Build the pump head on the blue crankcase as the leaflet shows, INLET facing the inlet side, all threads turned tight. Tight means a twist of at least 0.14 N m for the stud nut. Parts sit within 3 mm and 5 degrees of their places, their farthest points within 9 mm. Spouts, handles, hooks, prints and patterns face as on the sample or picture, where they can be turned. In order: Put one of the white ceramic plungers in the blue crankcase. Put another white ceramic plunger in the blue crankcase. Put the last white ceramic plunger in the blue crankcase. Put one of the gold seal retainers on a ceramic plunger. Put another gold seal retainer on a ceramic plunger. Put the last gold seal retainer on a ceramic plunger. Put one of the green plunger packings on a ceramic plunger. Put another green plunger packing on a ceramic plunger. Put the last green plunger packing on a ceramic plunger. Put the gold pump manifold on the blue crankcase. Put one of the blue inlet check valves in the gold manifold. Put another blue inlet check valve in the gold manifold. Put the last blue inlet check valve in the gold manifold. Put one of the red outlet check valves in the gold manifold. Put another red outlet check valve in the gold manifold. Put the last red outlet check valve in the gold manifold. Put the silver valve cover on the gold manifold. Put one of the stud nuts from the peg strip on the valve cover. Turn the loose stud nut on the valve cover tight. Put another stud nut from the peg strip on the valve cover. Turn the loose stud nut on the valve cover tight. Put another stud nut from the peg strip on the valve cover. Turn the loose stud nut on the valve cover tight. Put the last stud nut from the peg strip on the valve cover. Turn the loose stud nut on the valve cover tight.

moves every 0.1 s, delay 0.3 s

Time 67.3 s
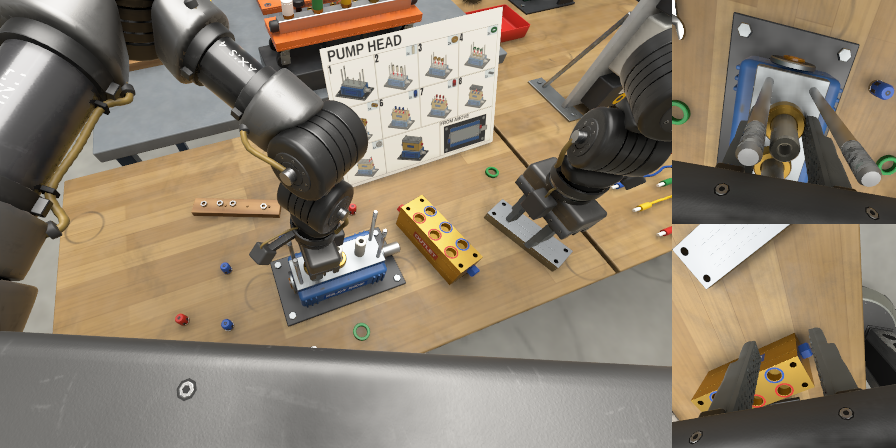C560 R581621313500600500534500406044e632526294 L488634301492600497466500594034e450533330 E503560

hold
hold
hold
hold
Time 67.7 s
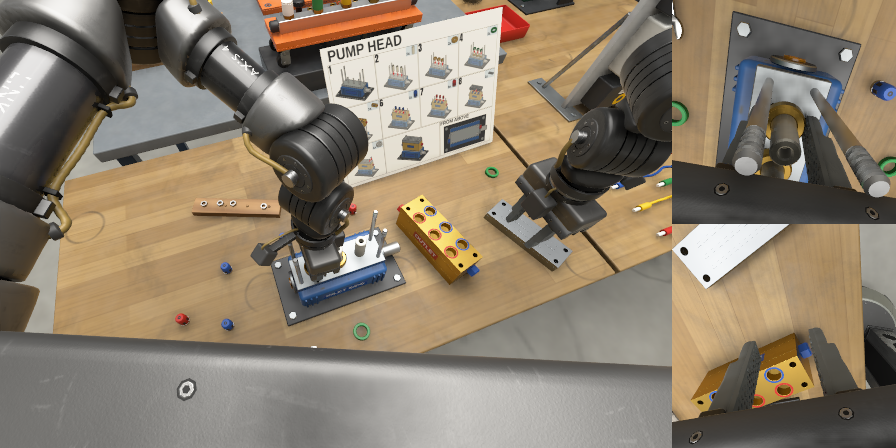C560 R581621313500600500534500406044e632526294 L488635301492600497466500594034e450534331 E503560

hold
L499500500500500500510
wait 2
L500500499
hold
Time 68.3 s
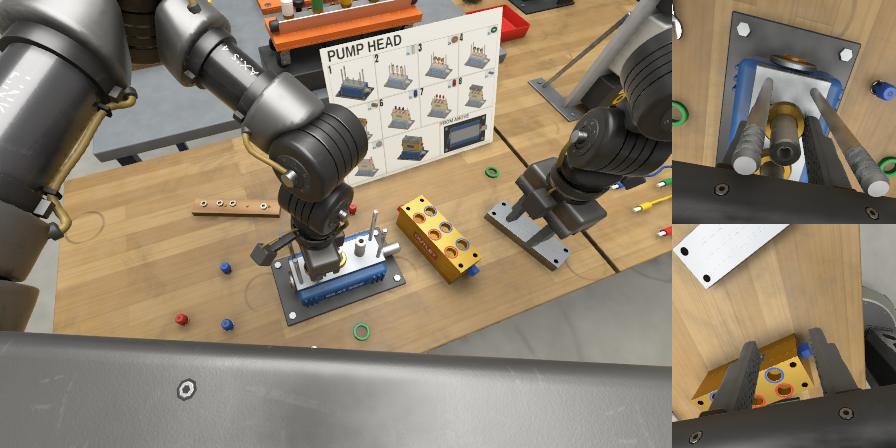C560 R581621313500600500534500406044e632526294 L488635301492600497466500594038e450534331 E503560

L500495500
L500489500
L500478500
L500467500
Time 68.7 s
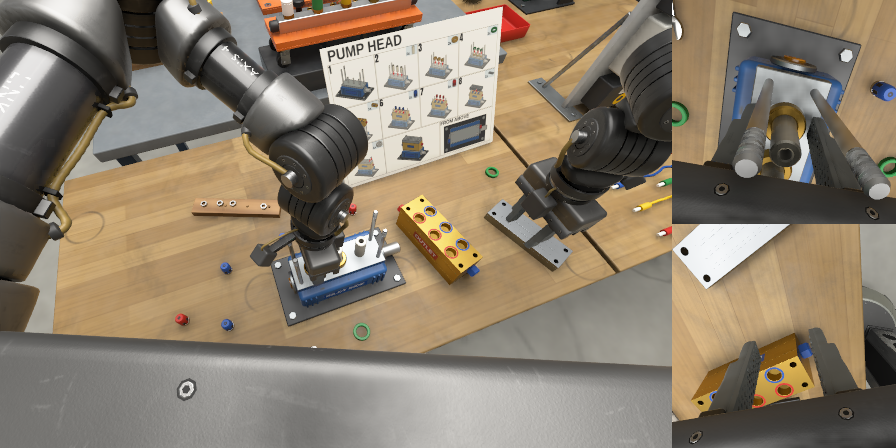C560 R581621313500600500534500406044e632526294 L488635301492600497466500594044e450534331 E503560

L500464501500501500500
L500469504500503500500
L500478513500510500500
L500485525500518500500
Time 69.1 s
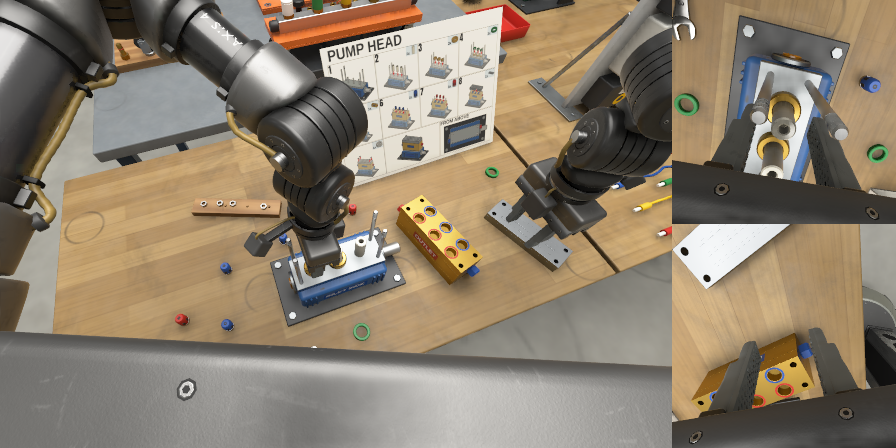C560 R581621313500600500534500406044e632526294 L488625301492600497466500594044e448527330 E503560

L500492538500527500500e489489498
L499498548500534500505e488492499
L497502554500540500500e489497500
L495505555500542500500e490502501
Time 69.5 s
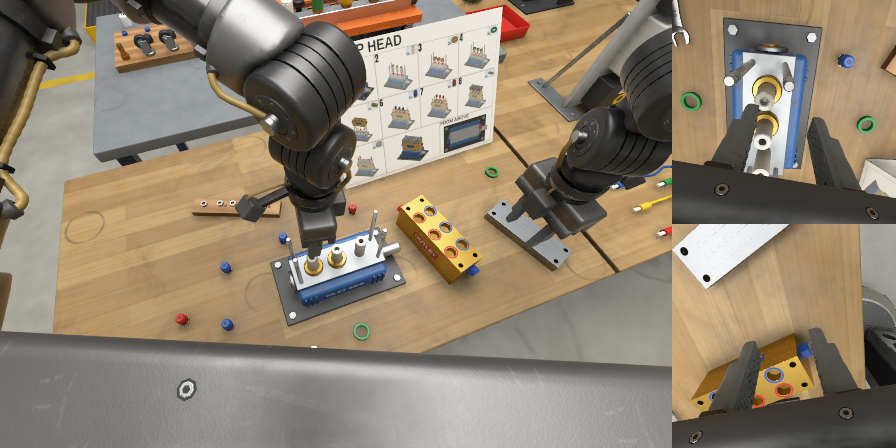C560 R581621313500600500534500406044e632526294 L488616308492600499483500599044e444518328 E503560

L493508555501542500500e492502501
L491511555501542500500e493502501
L488512554501542500500
L487514552501542500500
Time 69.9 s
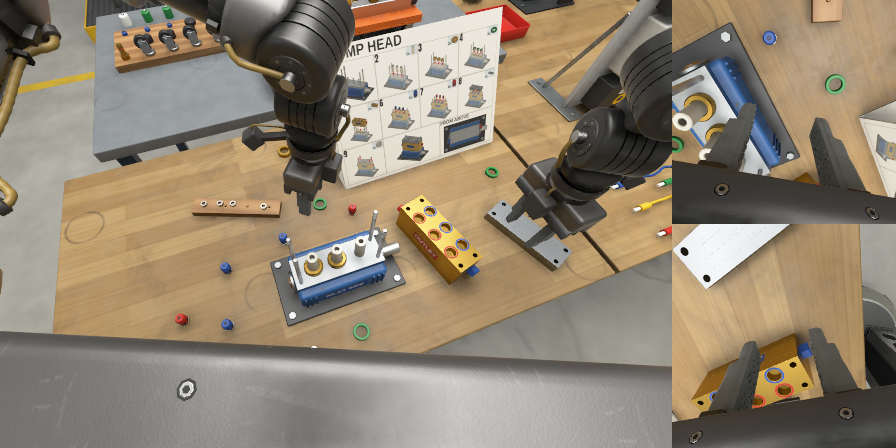C560 R581621313500600500534500406044e632526294 L487617330492600502537501593049e440517328 E503560

L484516552501542500500
L482517553501542500500e492518505
L480519552500542500500e488528507
L478522550500542500500e488533507
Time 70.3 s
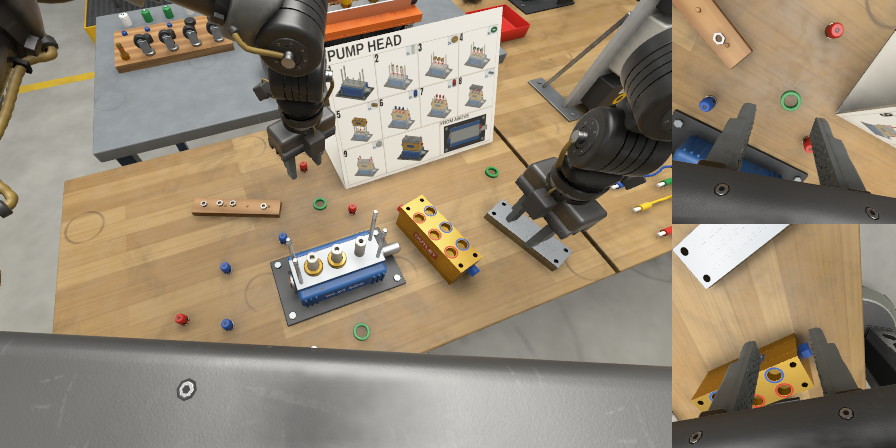C560 R581621313500600500534500406044e632526294 L482622352495600506583500556049e437519329 E503560

L477523545501539500500e491533506
L478524540501535500500e496533505
L482524532501529500500e500531504
L485524526501523500500e504531502
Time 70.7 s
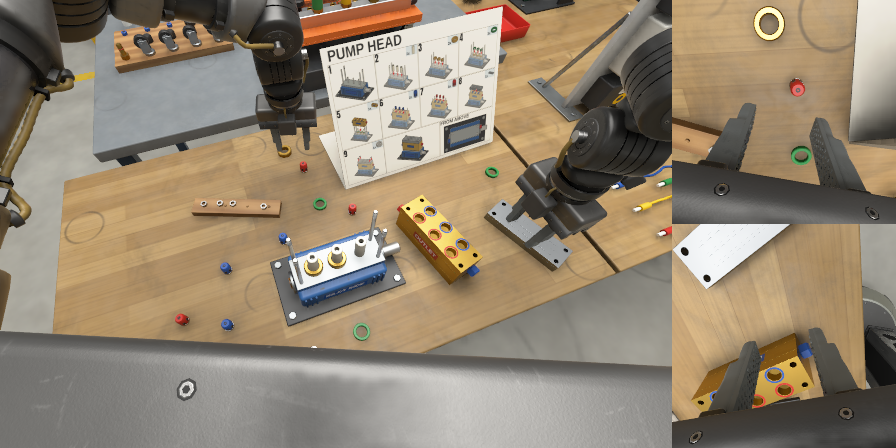C560 R581621313500600500534500406044e632526294 L474630373500600507600500500049e434529331 E503560

L489522517500516500500e505528502
L494518510500509500500e505519501
L498510504501504500500e502509499
Le500503501
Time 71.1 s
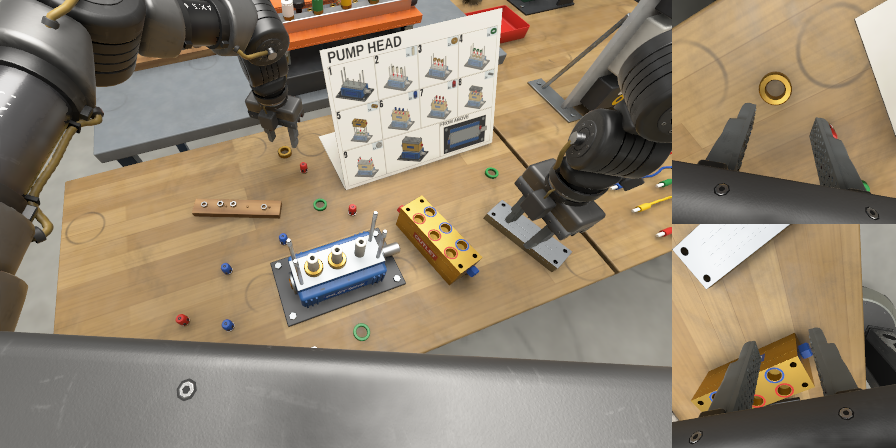C560 R581621313500600500534500406044e632526294 L466640385503600507593500463049e434542333 E503560

L500500500
hold
hold
L500504501
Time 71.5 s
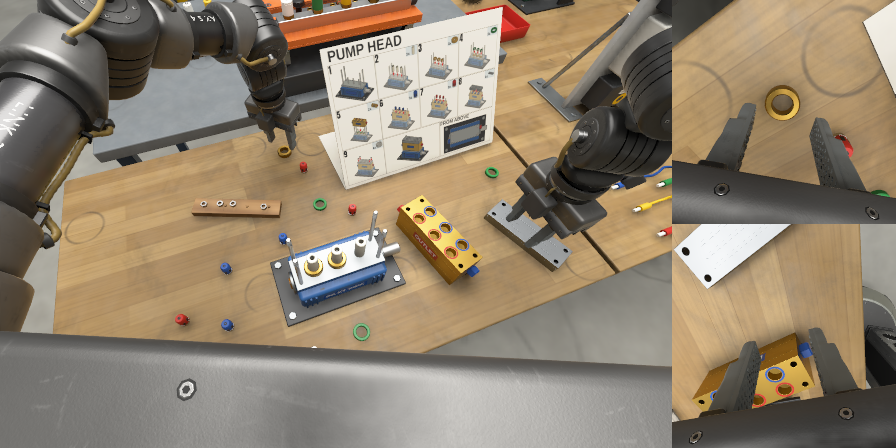C560 R581621313500600500534500406044e632526294 L465643387503600508591500458049e435547333 E503560

L500509502
L500516502499500499500e506519499
L500518503
L500518502500500500500
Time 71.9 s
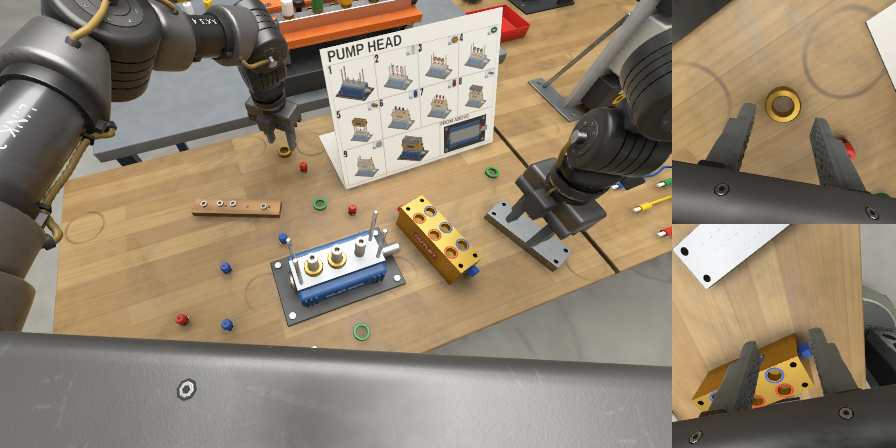C560 R581621313500600500534500406044e632526294 L465645387503600508591500458049e435547333 E503560

L500513501
L500507500
hold
hold
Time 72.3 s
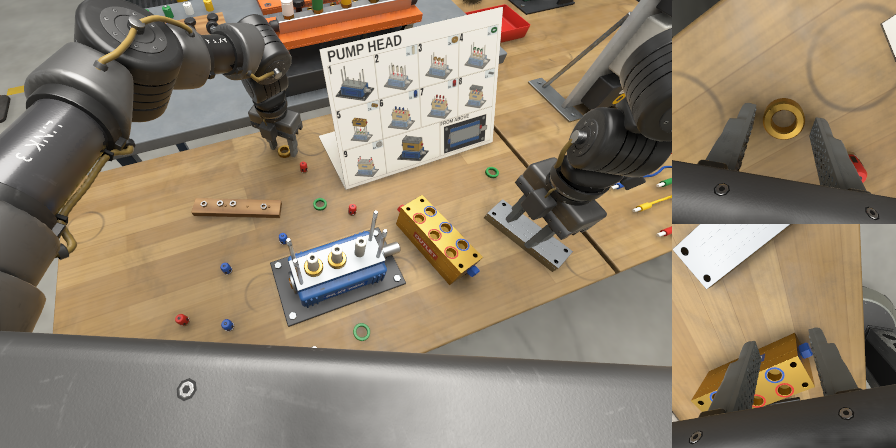C560 R581621313500600500534500406044e632526294 L465652388504600507591500458049e438554332 E503560

L500500500500500500460
L500500500500500500460
L500500499500500500460
L500500499500500500466
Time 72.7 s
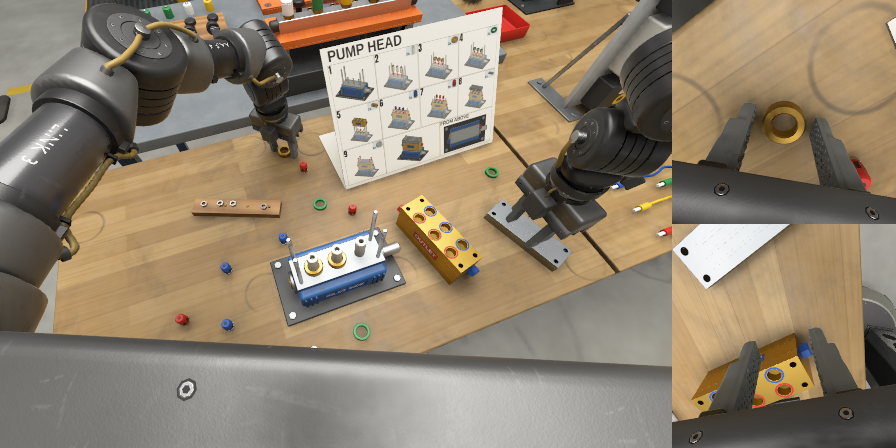C560 R581621313500600500534500406044e632526294 L465653388504600507591500458049e439556332 E503560

hold
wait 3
L500494500
L500486500
L500473500
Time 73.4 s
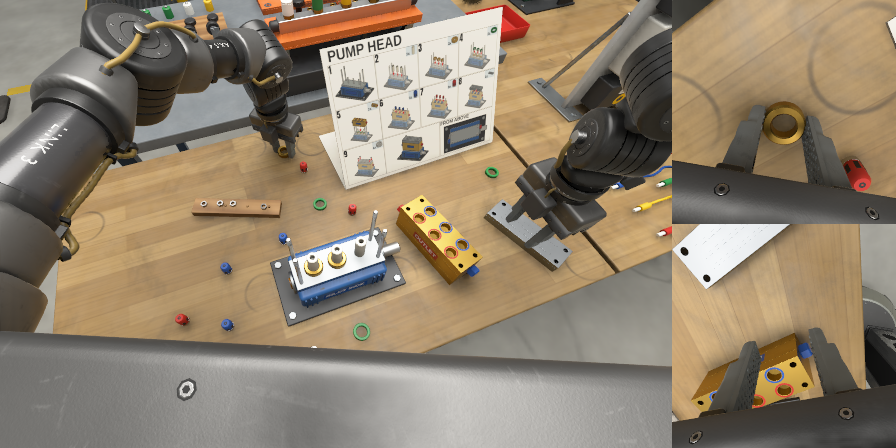C560 R581621313500600500534500406044e632526294 L465653388503600507591500458034e439556332 E503560

L502462497500501500500
L506454489500503500500
L511450479499506500500
L516451469499509500500
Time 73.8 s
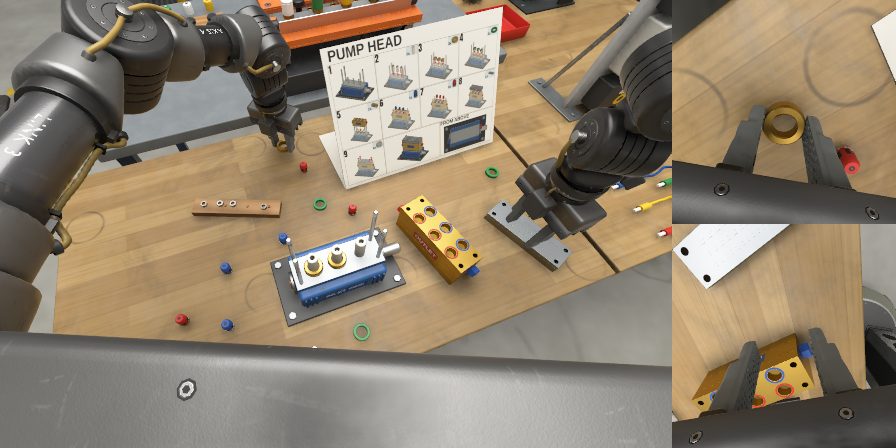C560 R581621313500600500534500406044e632526294 L465645388503600508591500458034e437552332 E503560

L521456461499511500500
L525461456500512500500
L526465453500513500500
L528470450499514500500
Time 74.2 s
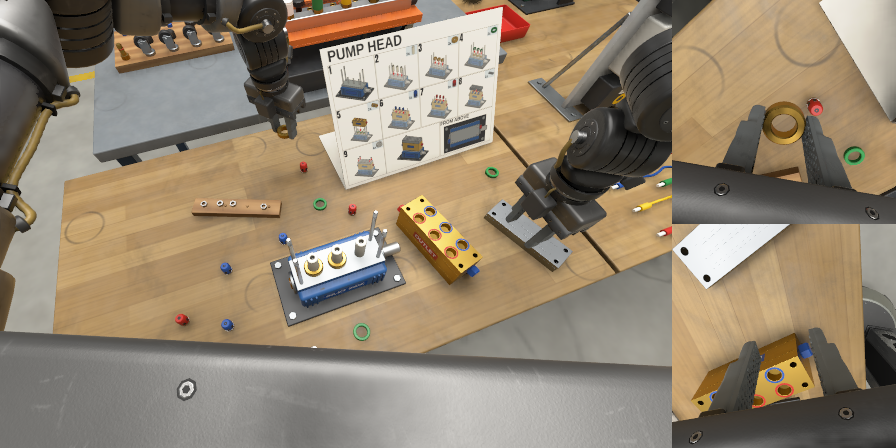C560 R581621313500600500534500406044e632526294 L471626379504600507586500449034e430536332 E503560

L528474449499515500500
L530477447499515500500
L531480446499515500500e514480495
L531483446499515500500e519482495
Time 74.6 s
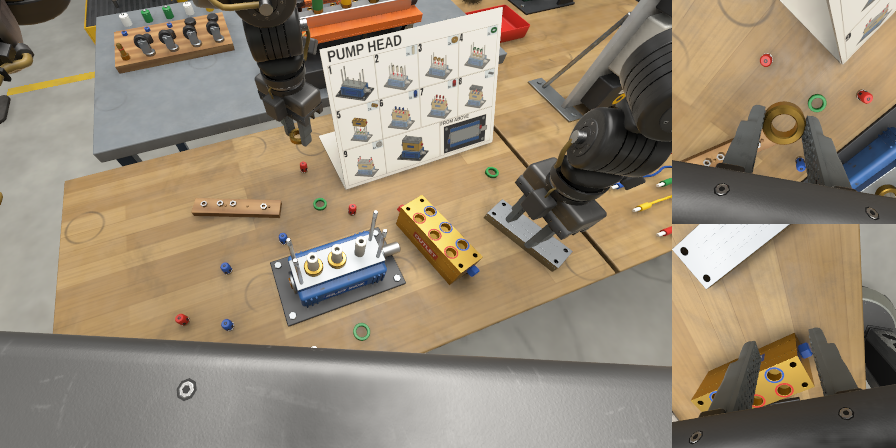C560 R581621313500600500534500406044e632526294 L481612360505600507575500434034e426524330 E503560

L532486445499516500500e524484495
L532490444499516500500
L531495444499516500500
L528502448499514500500
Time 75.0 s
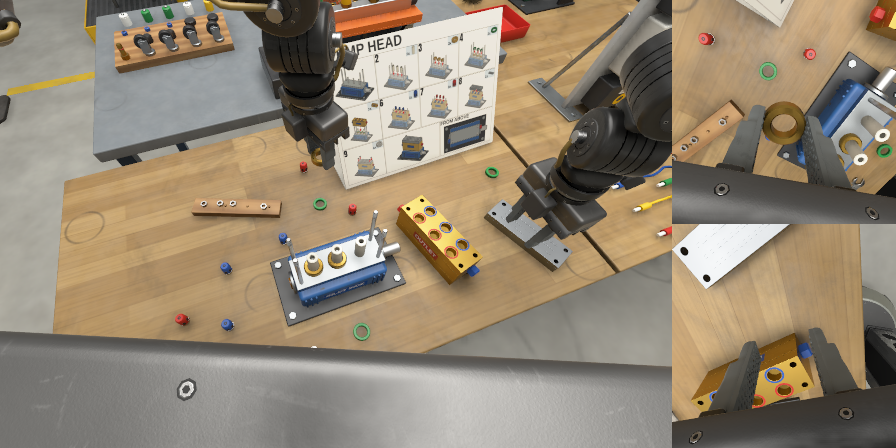C560 R581621313500600500534500406044e632526294 L494604339507600506560501420034e431516328 E503560

L525508455499512500500
L518516468499509500500
L512522480500506500500
L505528491
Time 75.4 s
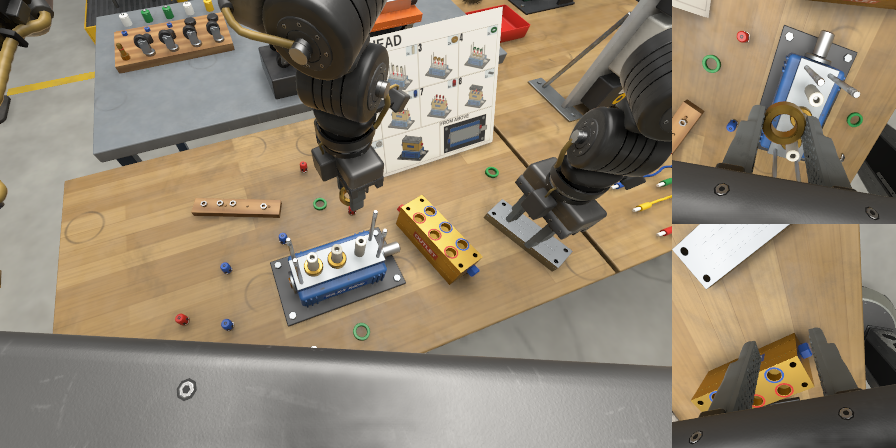C560 R581621313500600500534500406044e632526294 L506603317507600504542500409034e443512326 E503560

L501531497
L500527499
L500519500
L500509500
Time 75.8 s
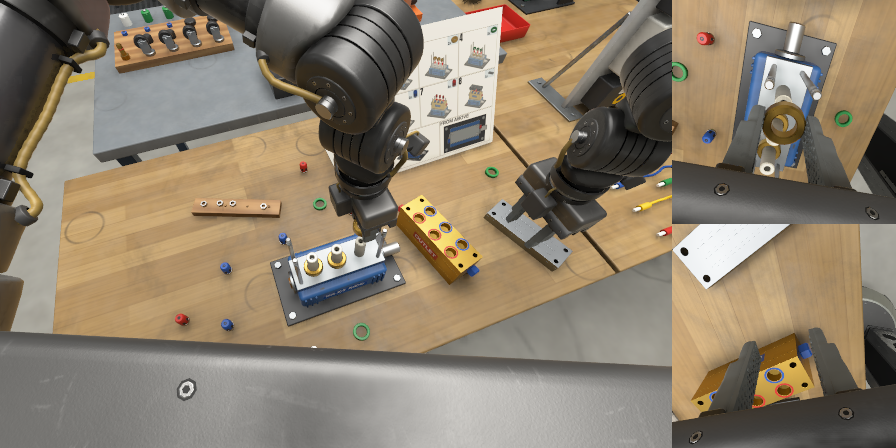C560 R581621313500600500534500406044e632526294 L510613309507600503535500406034e452518327 E503560

hold
hold
hold
L499501500
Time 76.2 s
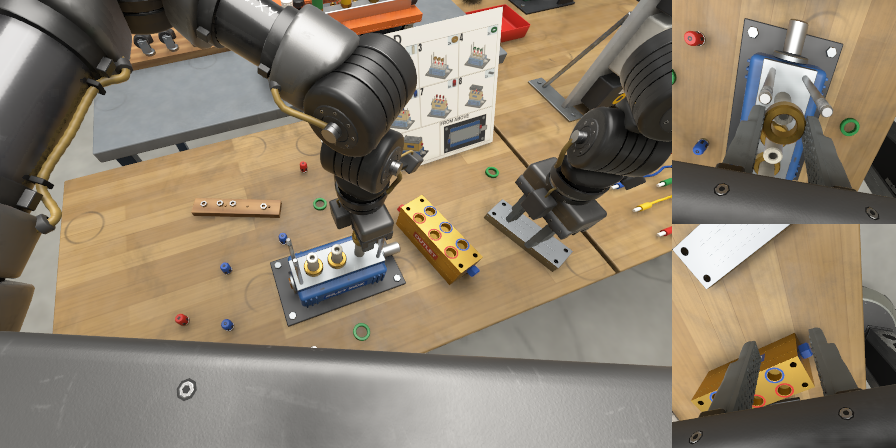C560 R581621313500600500534500406044e632526294 L510620309508600503535500406034e454525328 E503560

L500503500
L500505500
L500506500
L499506500
L499506500
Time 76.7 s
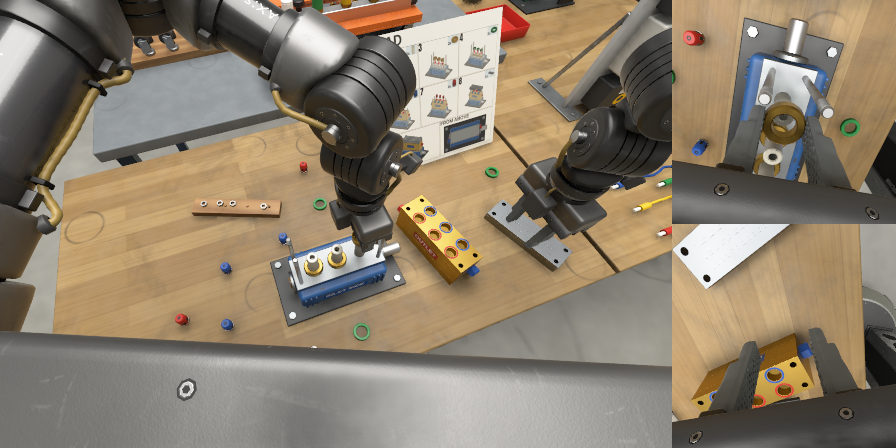C560 R581621313500600500534500406044e632526294 L510621309507600503535500406034e454526328 E503560

L500506499
L500506499
L500505500
L500505500
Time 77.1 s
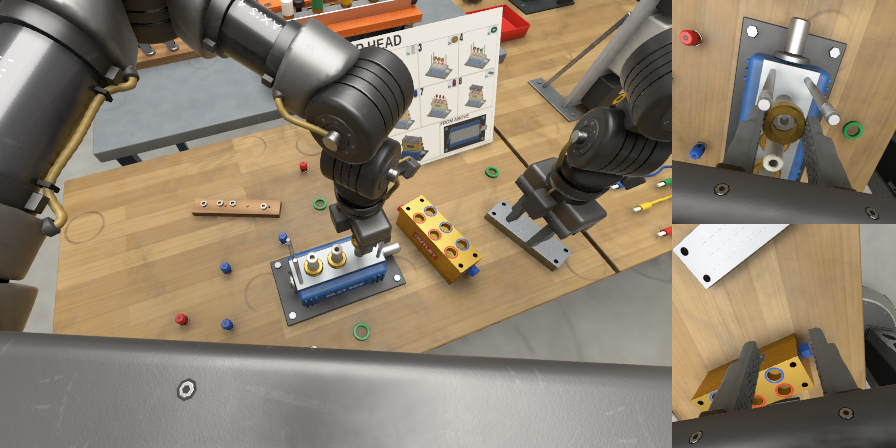C560 R581621313500600500534500406044e632526294 L510623309507600503535500406034e454528329 E503560

L500505500e501501500
L500506500e502503500
L500506500e502503500
L500506499
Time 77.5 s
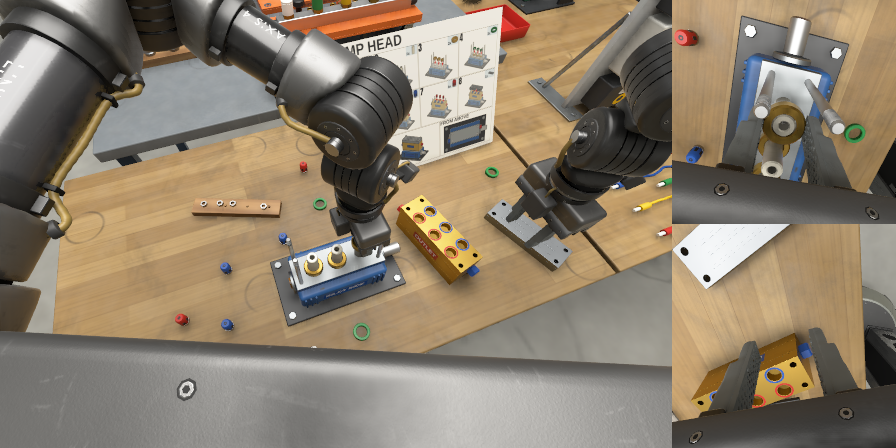C560 R581621313500600500534500406044e632526294 L510626309507600503535500406034e455530329 E503560

L500506499
L500505500
L499506500
L499506500
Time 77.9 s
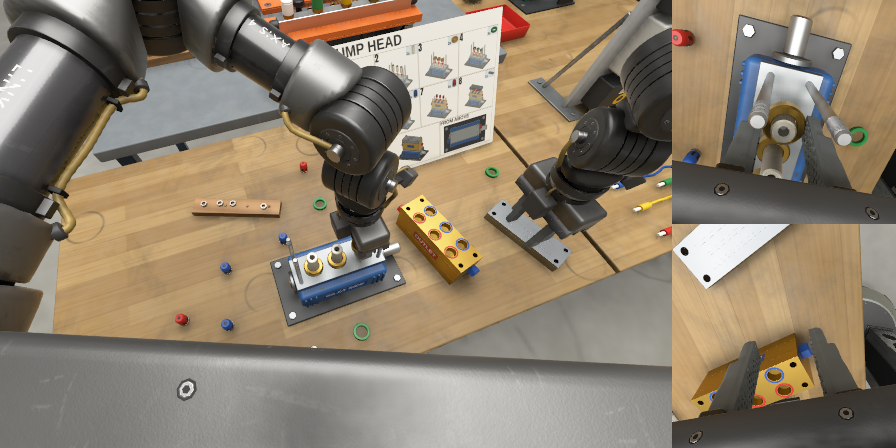C560 R581621313500600500534500406044e632526294 L510628309507600503535500406034e455531329 E503560

L500506500
L500505500
L500505500
L500506500
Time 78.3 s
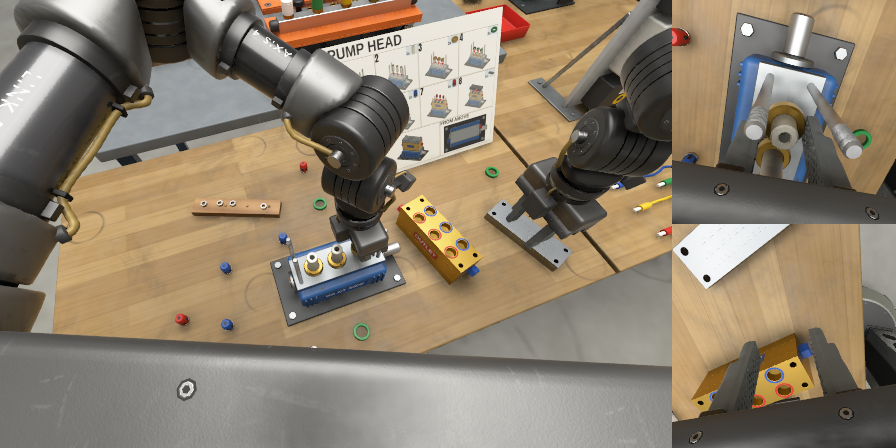C560 R581621313500600500534500406044e632526294 L510631309507600503535500406034e456533329 E503560

L500506500
L500506500
L500505500
L499505500
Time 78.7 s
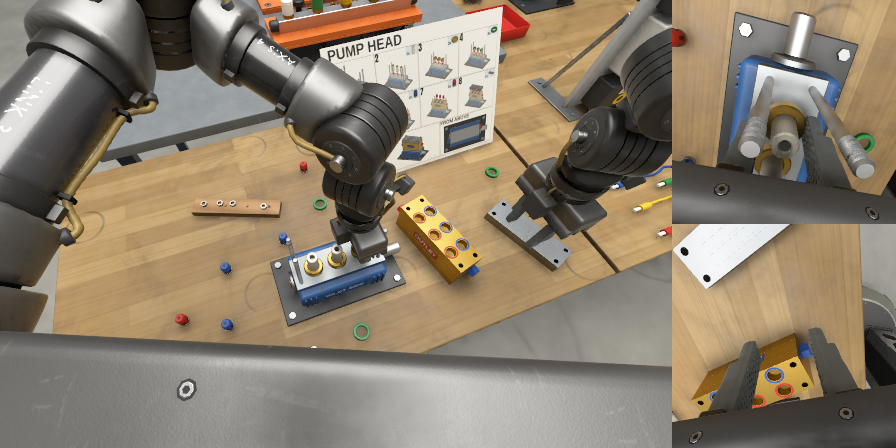C560 R581621313500600500534500406044e632526294 L510633309507600503535500406034e456535329 E503560

L499506499
L500505499
L500500500
hold
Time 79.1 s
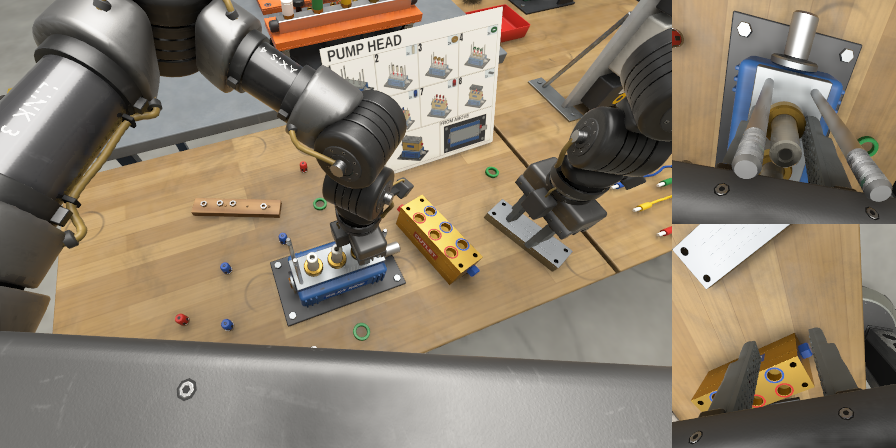C560 R581621313500600500534500406044e632526294 L510635309508600503535500406034e456537330 E503560

hold
hold
hold
hold
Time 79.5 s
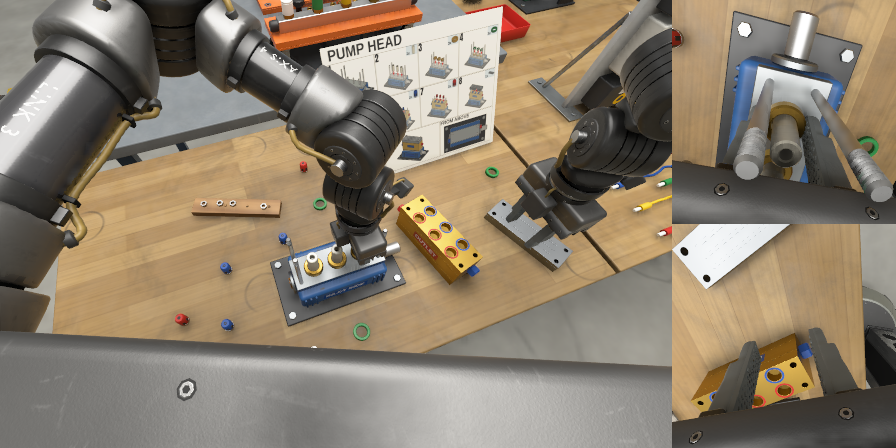C560 R581621313500600500534500406044e632526294 L510635309507600503535500406034e456537329 E503560

L500500500500500500510
hold
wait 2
L500498499
L499493499
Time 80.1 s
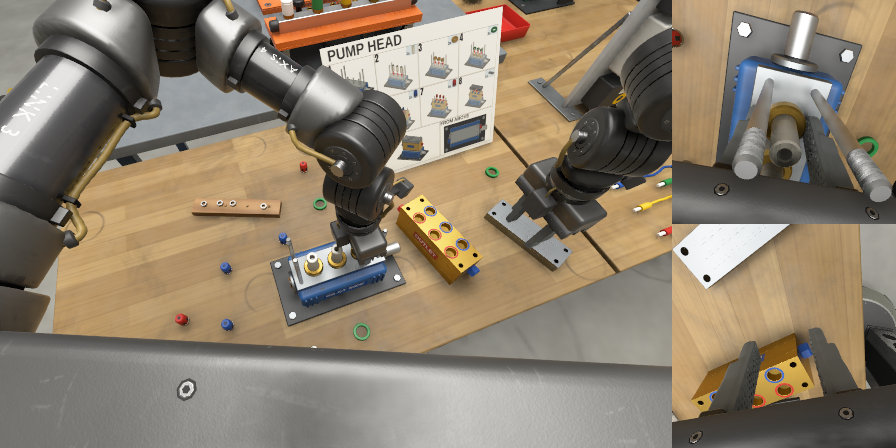C560 R581621313500600500534500406044e632526294 L510635309508600503535500406043e456537330 E503560

L499485500
L499473500
L500465500
L499466502
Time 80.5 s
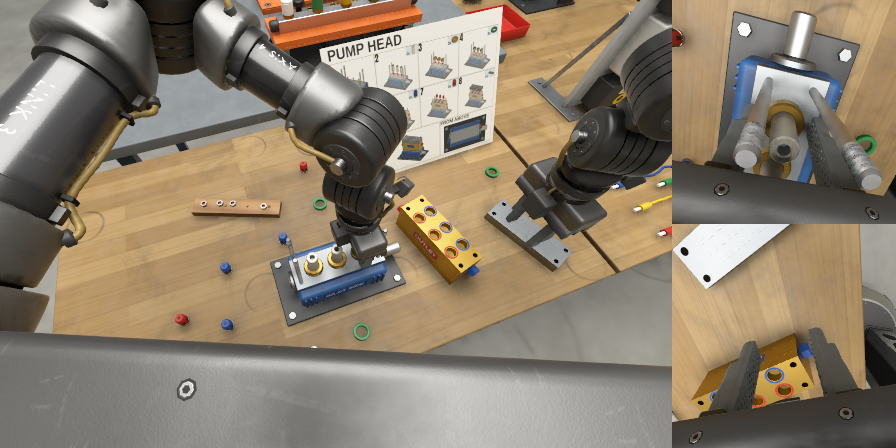C560 R581621313500600500534500406044e632526294 L510633309508600503535500406044e456536329 E503560

L497473505
L491482516499500501500
L485492528
L479504541499501502500
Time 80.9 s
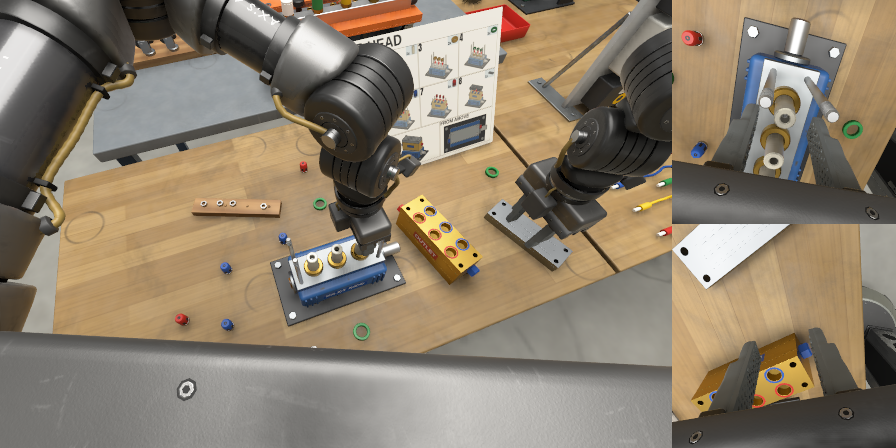C560 R581621313500600500534500406044e632526294 L510621310508600503535500406044e454527329 E503560

L474513549499501503500
L471522552499500503500e478512505
L473529550499500503500
L476534544
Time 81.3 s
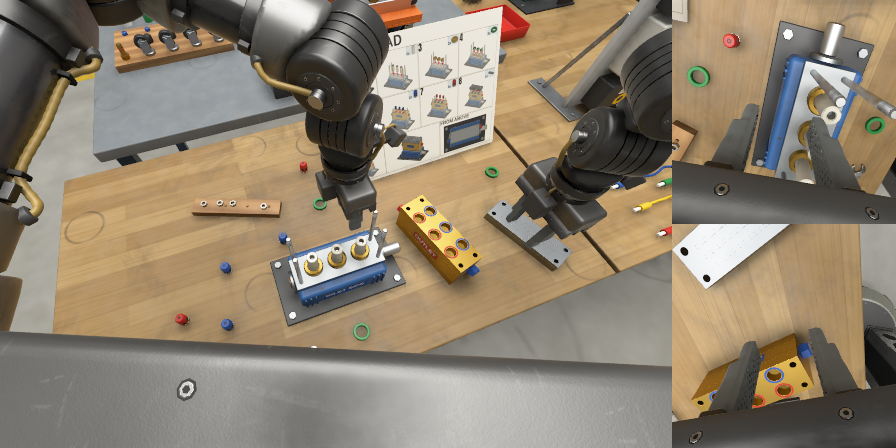C560 R581621313500600500534500406044e632526294 L503619323505600502534500406044e446524329 E503560

L481537536500500502500
L486537525
L492534516500500501500
L496526508
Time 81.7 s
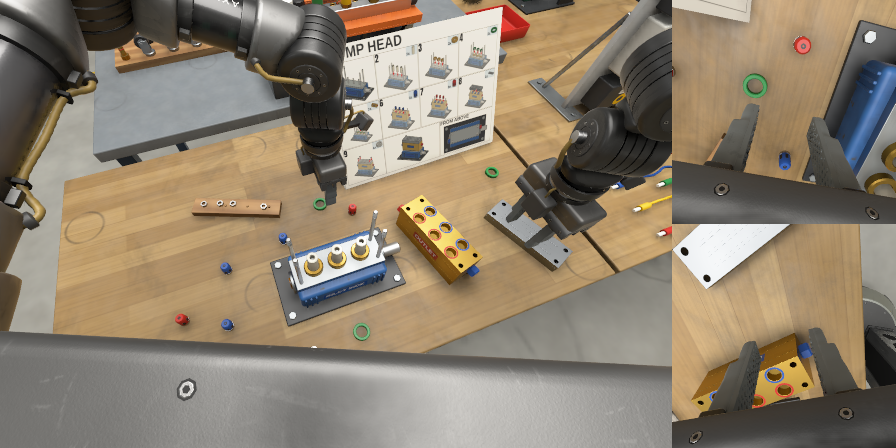C560 R581621313500600500534500406044e632526294 L493631342502600500534499406044e439531331 E503560

L499518503
L500509500
hold
hold
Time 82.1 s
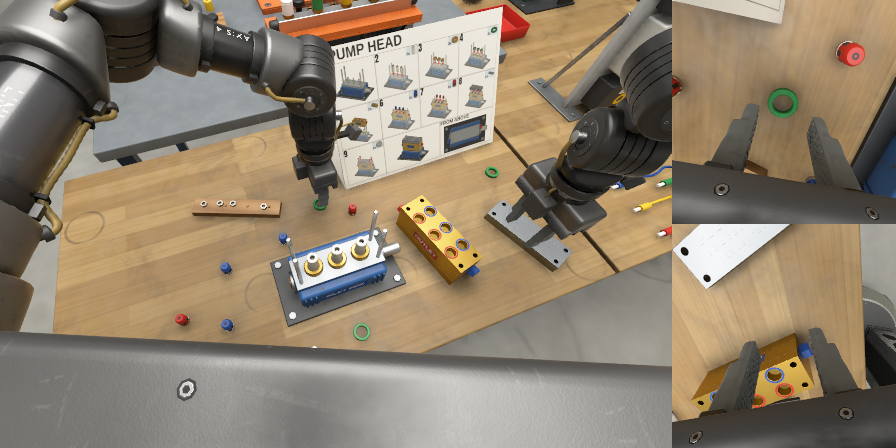C560 R581621313500600500534500406044e632526294 L489643348501600499534499406044e439541332 E503560

hold
L500500500
L500504500501500501500
L499508500
L499513500
L499516500
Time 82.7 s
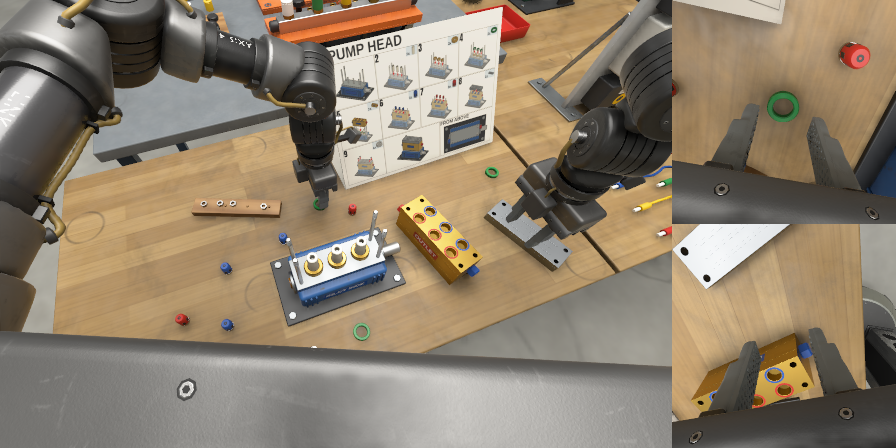C560 R581621313500600500534500406044e632526294 L489645348501600500534499406044e440543332 E503560

L500515500
L500511500
hold
hold
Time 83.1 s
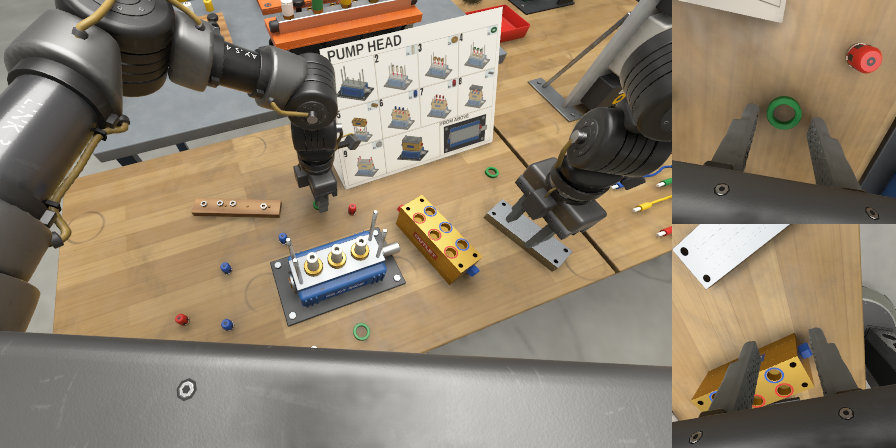C560 R581621313500600500534500406044e632526294 L489650348500600500534500406044e441546332 E503560

L500500500
L500500500500500500460
L500500500500500500460
L499500500500500500460
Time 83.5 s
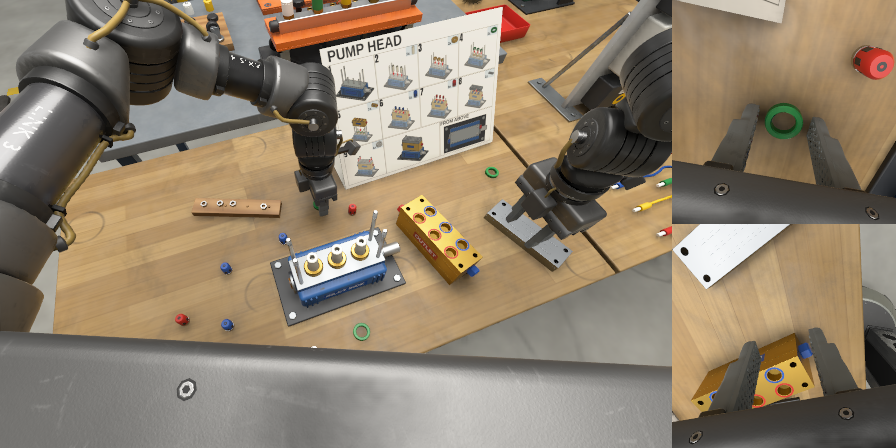C560 R581621313500600500534500406044e632526294 L489653348500600500534501406044e441548332 E503560

hold
L500500500500500500469
hold
hold
hold
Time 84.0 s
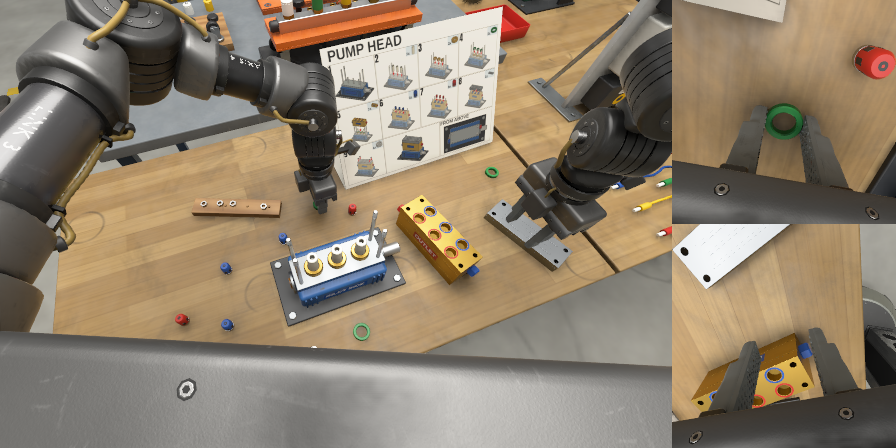C560 R581621313500600500534500406044e632526294 L489653348500600500534501406030e441548332 E503560

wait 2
L500494500
L500487499
L500476496
L502468491
L504459481
L507455470e497465497
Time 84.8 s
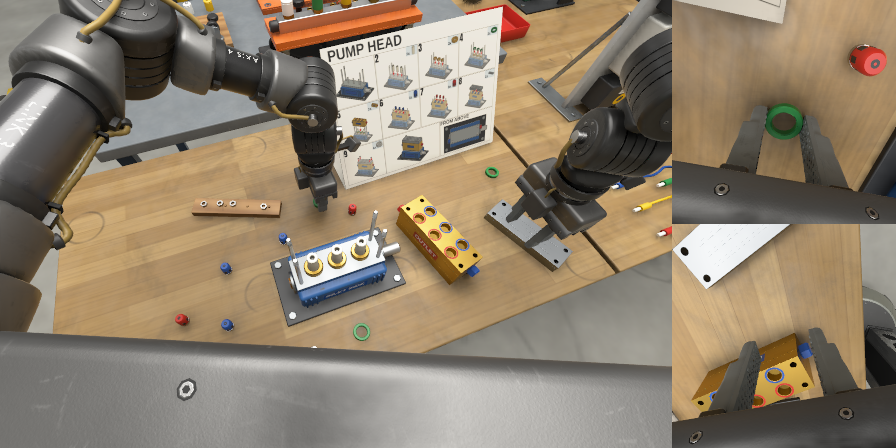C560 R581621313500600500534500406044e632526294 L489649348500600501534501406030e441546332 E503560

L509457461e500466496
L510461456e504470495
L511467452e510474494
L512472450
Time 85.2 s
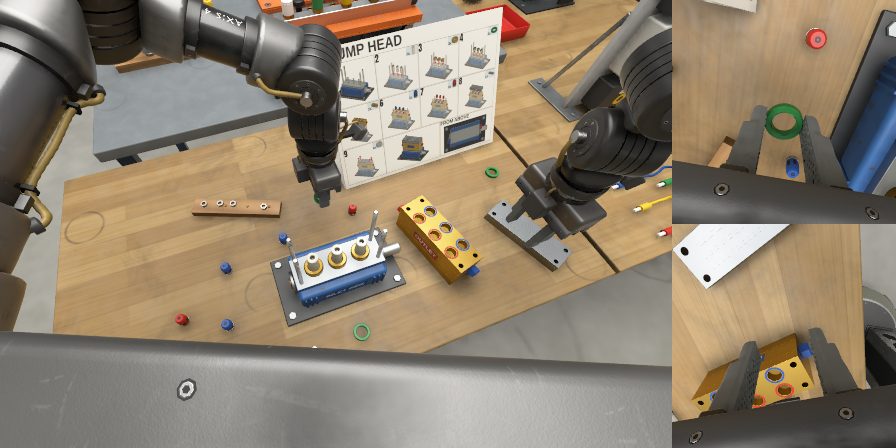C560 R581621313500600500534500406044e633526294 L491633339500600501534501406030e439535332 E503560

L511480454
L509486460
L508495466
L506502472
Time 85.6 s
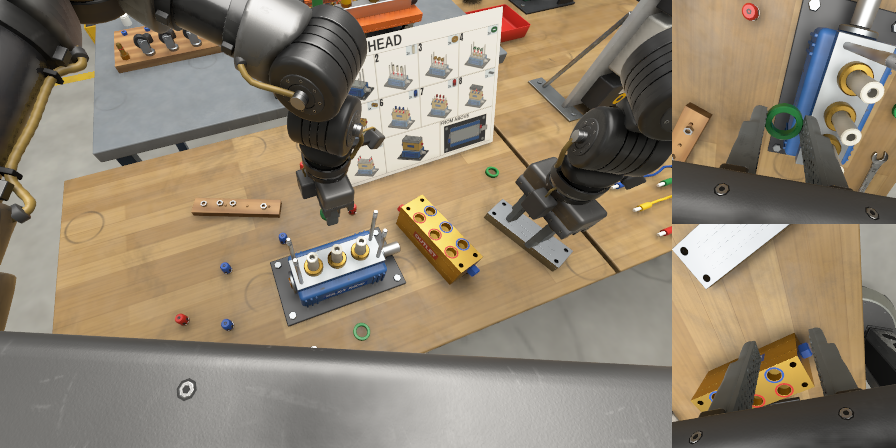C560 R581621313500600500534500406044e632526294 L496619320500600501534501406030e442524330 E503560

L505507481
L502509490
L501507497
hold
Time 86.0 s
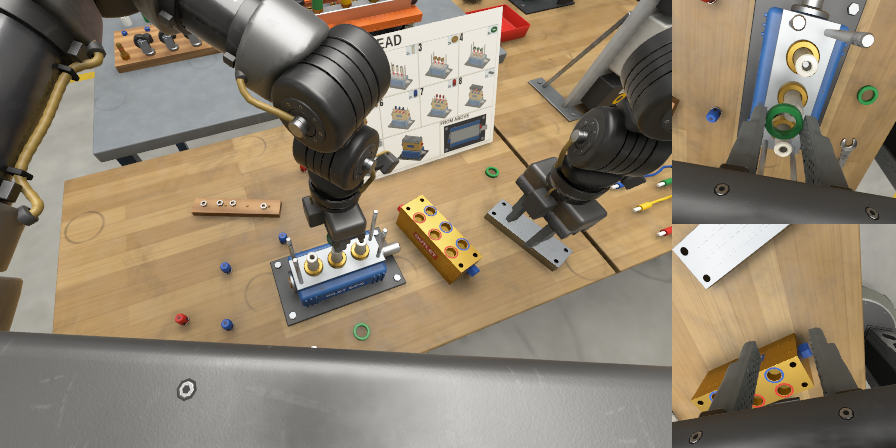C560 R581621313500600500534500406044e632526294 L499618307500600501534501406030e448522328 E503560

hold
hold
hold
L499502500
L499504500
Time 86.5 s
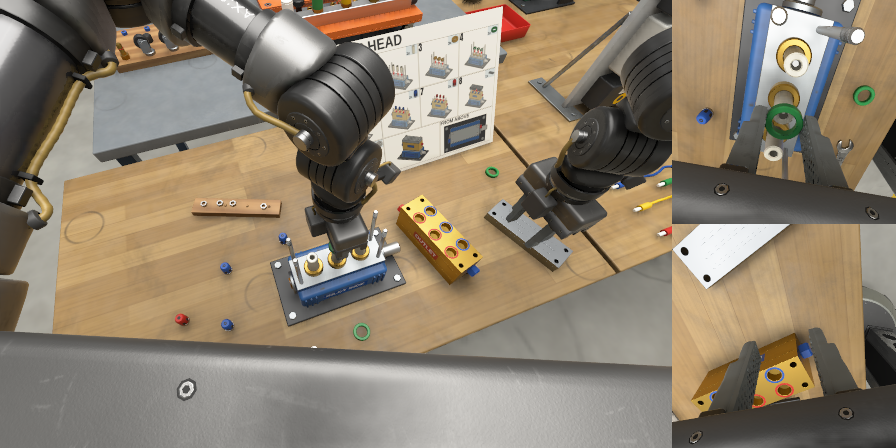C560 R581621313500600500534500406044e632526294 L499620305500600500534501406030e451524329 E503560

L499506500
L500506500
L500506500
L500506500
L500506500
